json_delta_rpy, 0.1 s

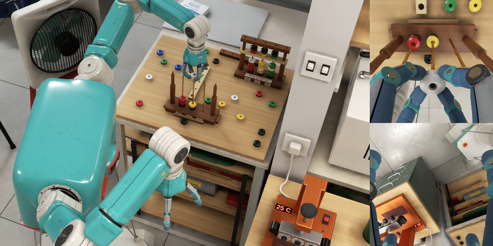R 349 -296 1197, 0 0 -100, 0 100 0, 126, tips 0 -73 123, 72 0 123, 0 72 123, -72 0 123. L 385 386 965, -1 0 -100, 89 46 -1, 22, tips 0 19 123, 17 0 123, 0 -16 123, -18 0 123. Base. Camera 402 -1031 2349, -2 65 -76, 100 6 3

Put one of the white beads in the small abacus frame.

{"left": {"position": {"x": -0.1, "y": -0.3, "z": -5.2}, "grip": 0.06, "index": {"index_x": 0.1, "index_y": 0.0, "index_z": 0.9}}}
